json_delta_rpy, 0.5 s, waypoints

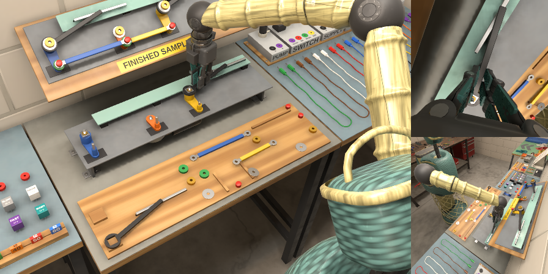R 862 -282 130, 0 0 -100, -98 -17 0, 13. Camera -17 416 1120, 51 -42 -75, -61 -79 3

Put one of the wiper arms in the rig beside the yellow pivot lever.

{"arm": {"position": {"x": 0.1, "y": -0.2, "z": -1.5}, "rotation": {"roll": 0.0, "pitch": -0.1, "yaw": 0.0}, "grip": 0.25}}
